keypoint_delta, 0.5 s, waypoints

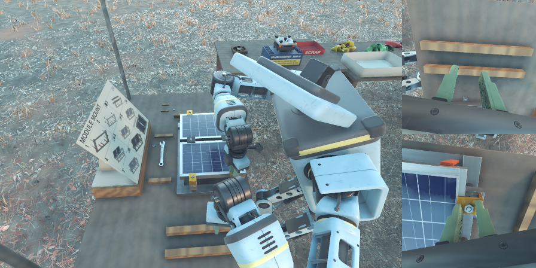R 132 714 529, 1 100 0, 39 0 -92, 21. L 68 653 271, -1 100 1, -100 -1 9, 34. Base. Camera 1643, 0 69 73, 100 0 0

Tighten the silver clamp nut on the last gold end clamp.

R500500500492500480507500519 L500501500500501500500501500 B500500500
